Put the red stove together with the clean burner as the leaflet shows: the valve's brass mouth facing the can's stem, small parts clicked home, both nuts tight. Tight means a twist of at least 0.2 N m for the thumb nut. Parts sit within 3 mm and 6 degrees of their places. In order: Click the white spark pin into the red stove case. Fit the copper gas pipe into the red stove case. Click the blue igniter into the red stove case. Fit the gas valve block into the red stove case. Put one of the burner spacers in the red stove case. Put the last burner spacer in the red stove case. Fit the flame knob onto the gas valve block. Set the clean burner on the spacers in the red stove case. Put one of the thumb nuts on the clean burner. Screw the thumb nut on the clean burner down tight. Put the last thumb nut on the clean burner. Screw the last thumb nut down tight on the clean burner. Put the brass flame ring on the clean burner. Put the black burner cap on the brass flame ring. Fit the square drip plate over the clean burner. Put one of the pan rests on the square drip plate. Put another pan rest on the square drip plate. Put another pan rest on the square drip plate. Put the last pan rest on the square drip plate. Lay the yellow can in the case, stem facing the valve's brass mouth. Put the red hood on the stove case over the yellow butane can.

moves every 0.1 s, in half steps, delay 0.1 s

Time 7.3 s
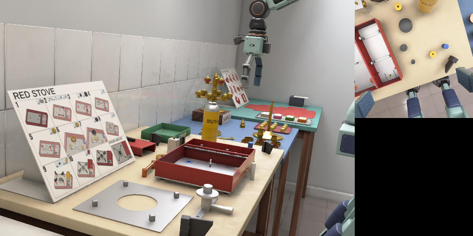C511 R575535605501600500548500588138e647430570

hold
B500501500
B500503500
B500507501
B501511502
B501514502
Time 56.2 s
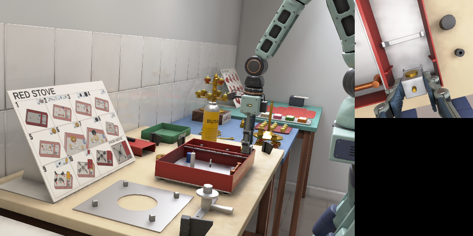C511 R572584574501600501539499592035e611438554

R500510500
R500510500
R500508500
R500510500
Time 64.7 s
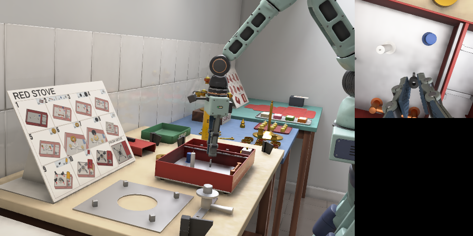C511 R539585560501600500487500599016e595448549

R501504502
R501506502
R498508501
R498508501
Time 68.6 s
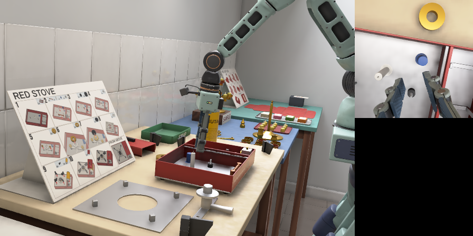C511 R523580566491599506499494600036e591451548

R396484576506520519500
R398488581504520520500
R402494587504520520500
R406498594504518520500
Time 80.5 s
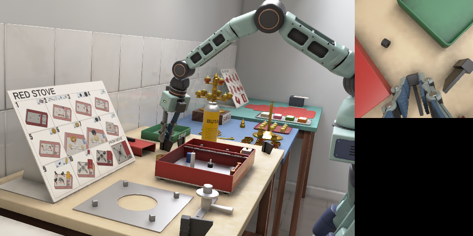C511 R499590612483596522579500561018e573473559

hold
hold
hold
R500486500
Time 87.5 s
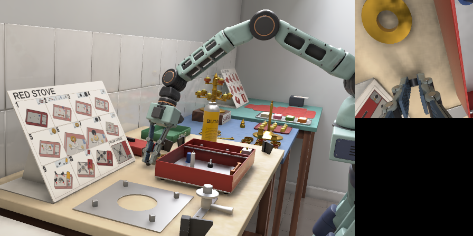C511 R488596558479591464586500449016e570480562

R500508500
R500508500
R500508500
R500500500
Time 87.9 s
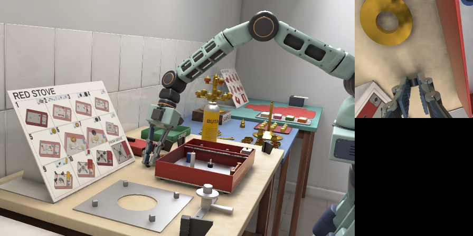C511 R488598558479591464586500449016e570481562

hold
hold
hold
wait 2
R500500500500500500520
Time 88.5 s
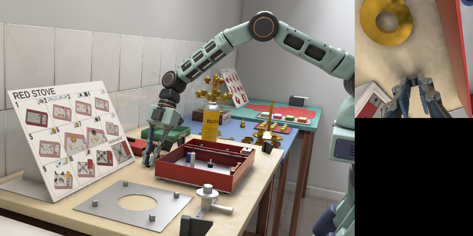C511 R488598558479591464586500449016e570481562

hold
hold
hold
hold
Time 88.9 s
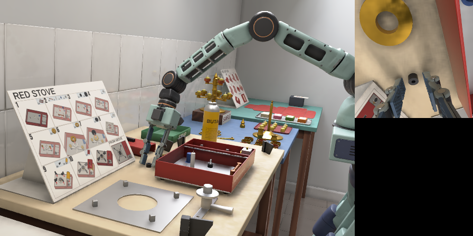C511 R488598558479591464586500449036e570481562

R500488500
R500470500
R503462501508494498500
R503468501522486495500
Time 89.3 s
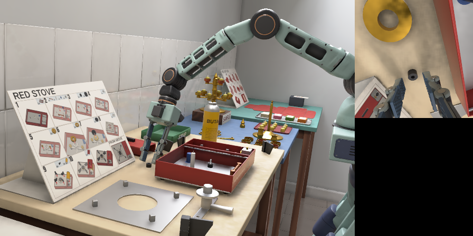C511 R488594559479591464586500450036e571479561

R499480498532478489500
R498486494537474486500
R498492494536476486500
R498500494532478488500
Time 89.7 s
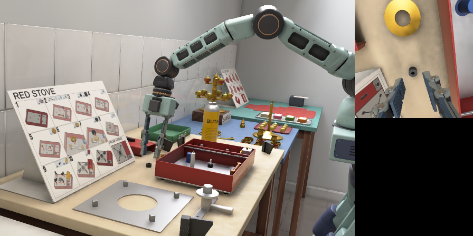C511 R488589558492599487594503467036e569480547

R499504496523482488500
R499508498516488491500
R500504500511492494500
R500502500
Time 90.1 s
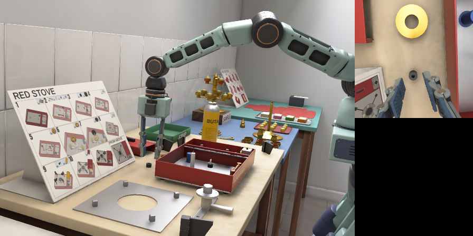C511 R488590558500600500597500477036e567485541

hold
hold
R500502500
R498514501
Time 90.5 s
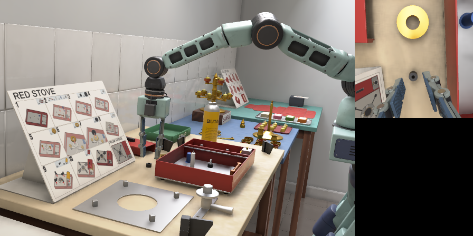C511 R488590558500600500597500478036e567485541

R498528501500502500500
R498532501
R498526501
R500520500
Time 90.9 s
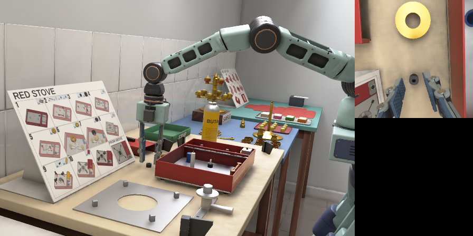C511 R488596558500600500597500477036e566489541

R500514500
R500508500
hold
hold
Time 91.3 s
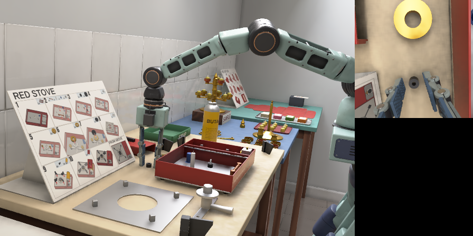C511 R488598558500600500597500477036e565490541

hold
R500500500500500500472
hold
hold
hold
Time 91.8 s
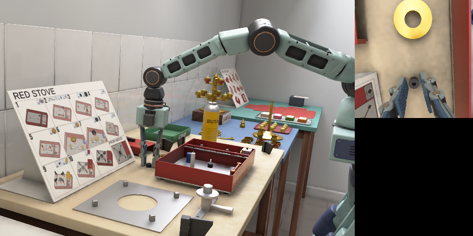C511 R488598558500600500597500477017e565490541

hold
hold
R500490500
R500474500500498500500
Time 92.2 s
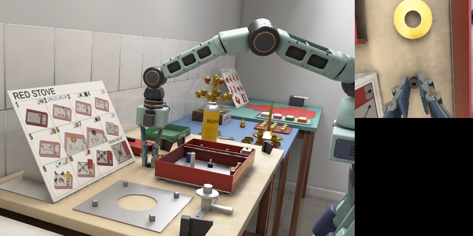C511 R488597558500600500597500477017e566490541

R503454497500496500500
R510436492500492500500
R527426481500486500500
R552424464499482498500
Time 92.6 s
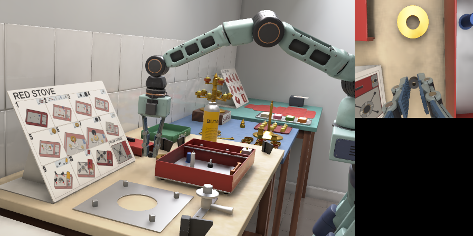C511 R490585556499600500599501483017e570479540

R572436449501482497500
R584454441501482497500
R591474437501482497500
R593490436501482497500
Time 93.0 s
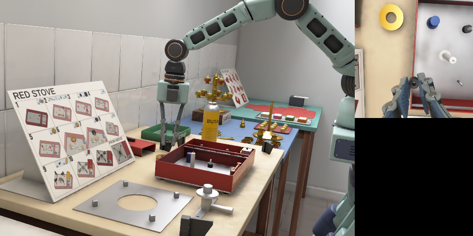C511 R507574544499600500600501497017e583460533

R587504438499482498500
R574518449499486498500
R558530460501488496500
R539538471501490497500
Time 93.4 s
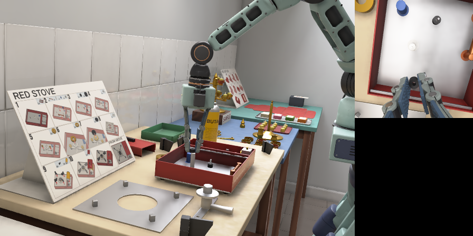C511 R523577533500600500600500507017e592453529

R524540482499492498500
R512536492499494498500
R504522499500496500500
R500508500
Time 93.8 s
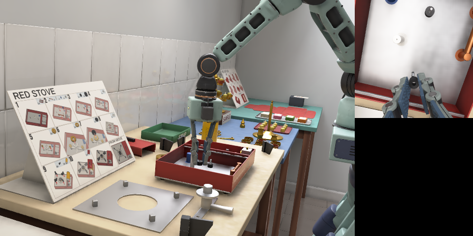C511 R527584530501600501599499513017e591454526

hold
hold
R498502501498500501500
R499506503
R499508503
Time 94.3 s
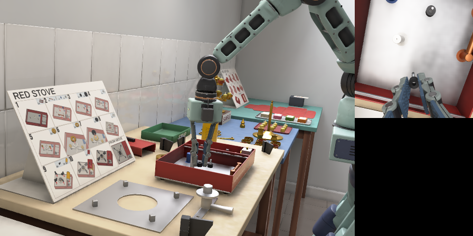C511 R527585530500600500599500513017e591455527

R499508503497500499500
R498508501
R499508503
R498508501
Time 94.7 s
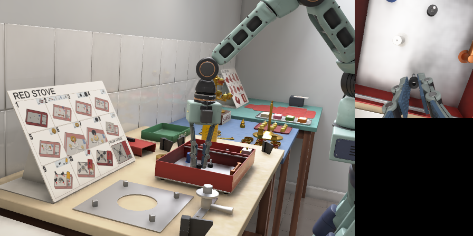C511 R527587530501600499599499513017e589456528

R500508500
R500510500
R500510500
R500510500
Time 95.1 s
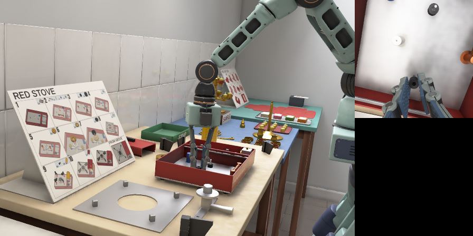C511 R527589531501600499599499513017e588457528

R500510500
R500510500
R500510500
R500510500
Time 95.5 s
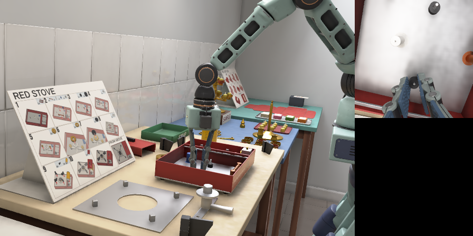C511 R527591531501600499599499513017e587458528

R499510498
R500510500
R500510500
R500510500
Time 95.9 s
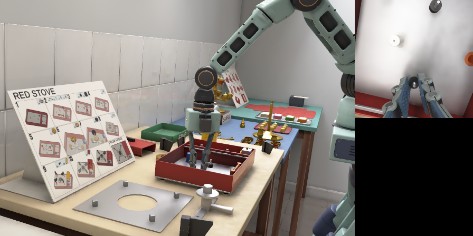C511 R527593531501600499599499513017e586459527

R500510500
R500508500
hold
hold
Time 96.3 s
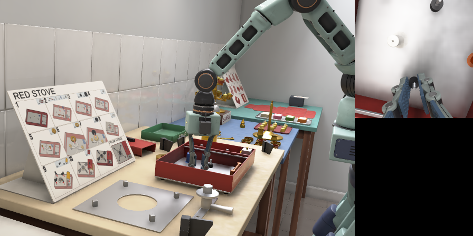C511 R527595531501600499599499513017e585460527

hold
hold
hold
R500500500
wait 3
R500500500500500500519
hold
hold
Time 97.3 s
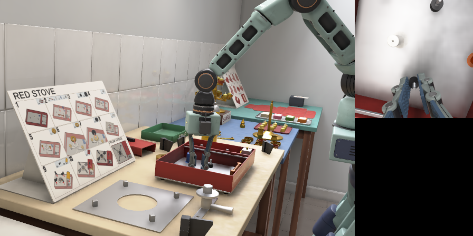C511 R527595531501600499599499513019e585460527

hold
hold
hold
R500494500
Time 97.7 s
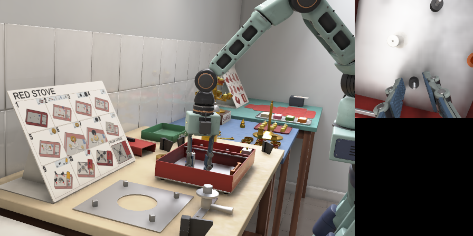C511 R527595531501600499599499513036e585460527

R500478500
R504456505500504500500
R507434517500510500500
R516426535500514500500
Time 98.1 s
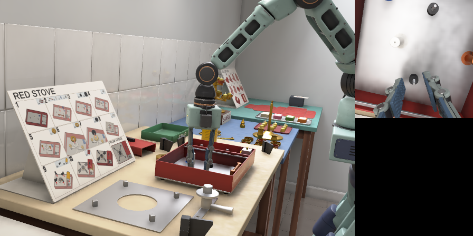C511 R527586532501600499600500510036e590455528

R528426567500518500500
R540438592500522500500
R547456607499524498500
R549472612501522497500
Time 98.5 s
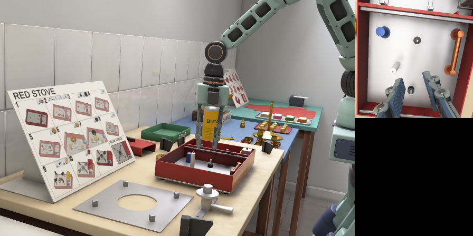C511 R535573550500600498600500494036e600444537

R549484612501522497500
R552492614502522499500
R552502616502522499500
R550510616502522499500
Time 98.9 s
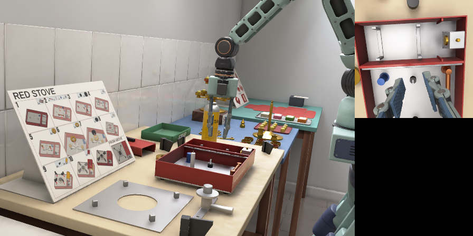C511 R545570571500600499598500480036e604441544

R550520614502522499500
R547530607501522497500
R540538592502520499500
R530546572502516499500
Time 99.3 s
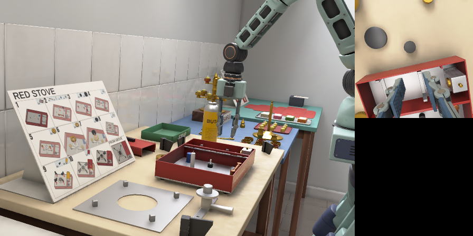C511 R557577597500600499593500462036e601443556

R522552550500514500500
R514552529500512500500
R507542515503508501500
R502530506503506501500
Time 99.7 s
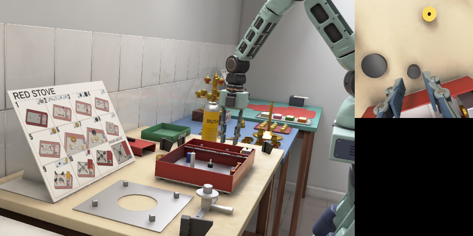C511 R561587605500600499589500454036e595448563

hold
hold
hold
hold
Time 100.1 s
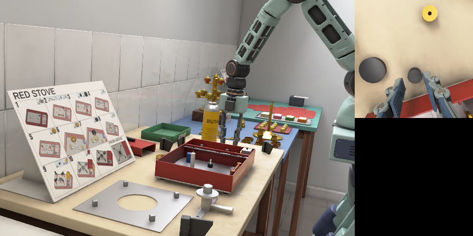C511 R561589605500600500588500453036e595449563

R502508499499500498510
R502514499
R502516499
R502514499
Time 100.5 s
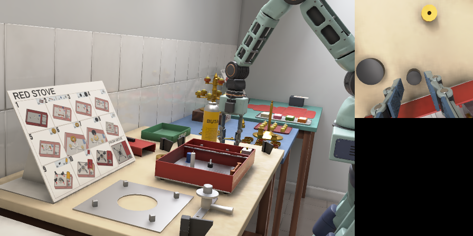C511 R561591605500600499588499453046e593451564

R502520499
R501526502
R501526502
R499520498
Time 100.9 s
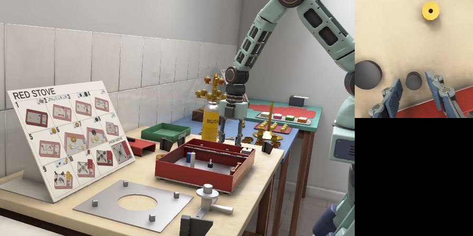C511 R561596605501600499588499453046e591453566

R499510498
hold
R501500502
hold
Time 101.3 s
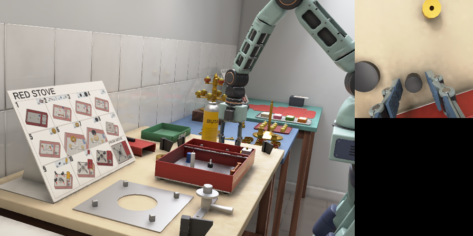C511 R561598605500600499588499453046e590454566

R500500500500500500471
hold
hold
hold
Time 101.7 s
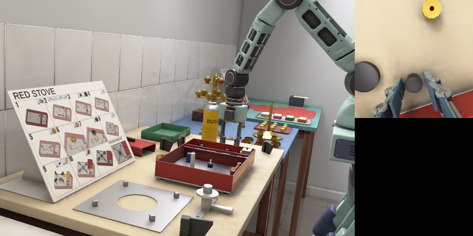C511 R561598605500600499588499453029e590454566

hold
hold
R500496500
R500480500500498500500
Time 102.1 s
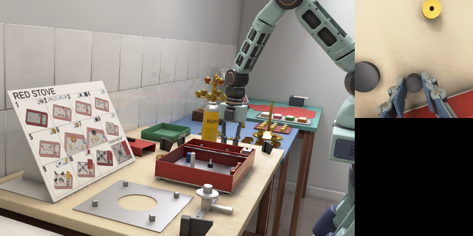C511 R561597605500600499588499453028e590454566

R501460497500496500500
R504436492502490499500
R508418480502482499500
R517412455499476498500
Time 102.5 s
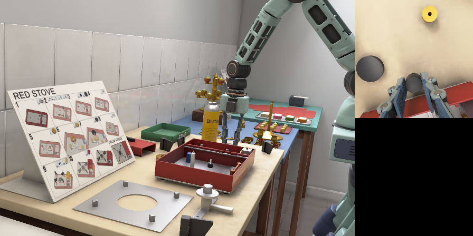C511 R562584603500600500592500460028e598446561

R526420431499476498500
R529442415501476497500
R532466410501478497500
R527490420499480498500
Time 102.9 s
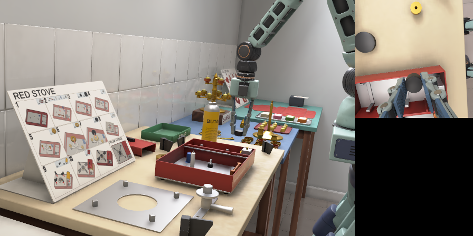C511 R568571586500600501597500477028e615435551

R523504434497484499500
R516514457497490499500
R508518474499492498500
R505512488
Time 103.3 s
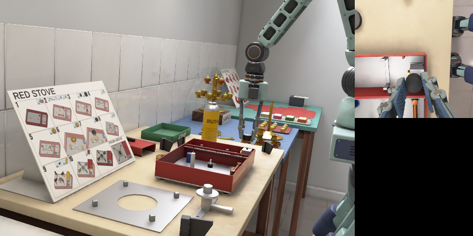C511 R571573575501600501599499486028e618434548

hold
hold
hold
hold
R499504498
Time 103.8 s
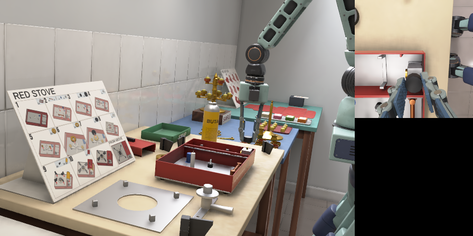C511 R572574575501600501599499487028e618434548

R501508497
R501510497502500499500
R501510497
R501510497
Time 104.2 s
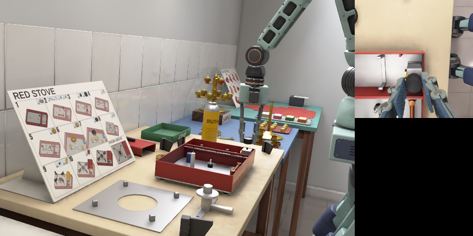C511 R572576574501600502599499487028e616435548

R501510497501500502500
R499510498
R500510500
R498510501
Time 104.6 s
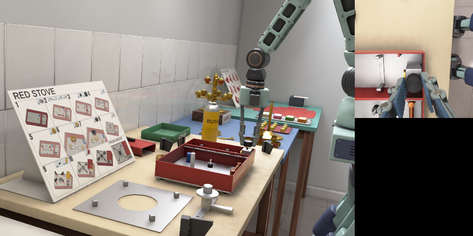C511 R572578574501600502599500487028e615435548

R500510500
R500508500
R500512500
R500516500
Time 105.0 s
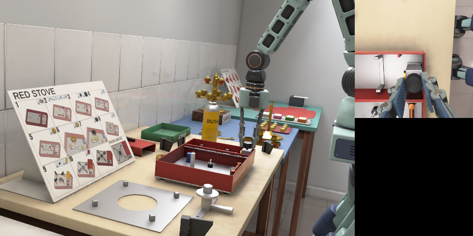C511 R572579574501600502599500487028e613436548

R500516500
R500512500
R499514498
hold
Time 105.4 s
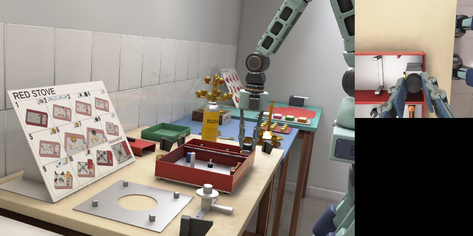C511 R572581574501600502599500487028e612437548

hold
R499510498
R499506498
R499502498
R499496498
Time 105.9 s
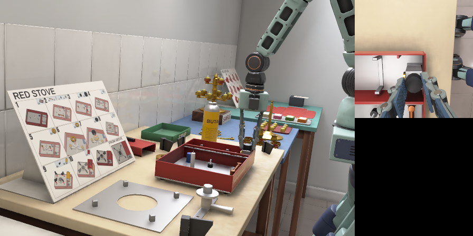C511 R572581574501600502599500487028e612437548

hold
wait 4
R500500500
hold
hold
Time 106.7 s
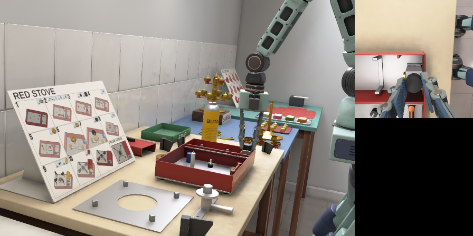C511 R572581574501600502599500487028e612436548

hold
R500500500500500500519
hold
hold
hold
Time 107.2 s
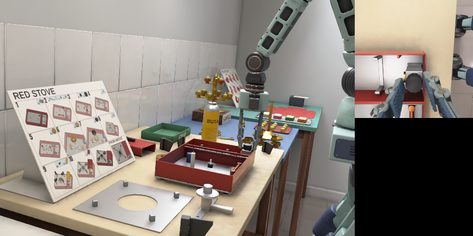C511 R572580574500600502599500487047e612436548

hold
hold
R500496500
R500478500
R496458495500498500500
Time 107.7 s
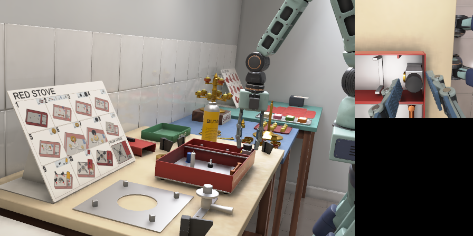C511 R572579574501600502599500487047e614436548

R486450469500488500500
R474456439499478498500
R460468408499468498500
R452482390500464500500
